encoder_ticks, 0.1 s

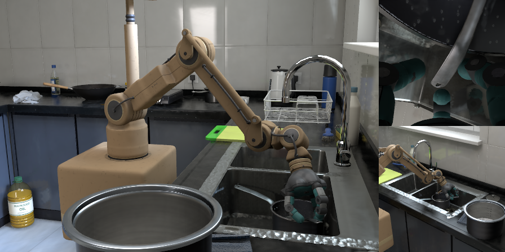R joints 18 57 137 -32 66 -18, 689 -317 115, 25 -58 -78, 97 18 17, 42, tips 0 -32 119, 27 16 119, -27 15 120. Torso joints 18. Camera 652 -1364 569, -26 94 -21, 96 27 -2
2247,2692,3603,1687,2796,1848,42,0,-32,119,27,16,119,-27,15,120,18

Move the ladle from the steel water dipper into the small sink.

2253,2690,3593,1705,2815,1835,42,0,-32,119,27,16,119,-27,16,120,18
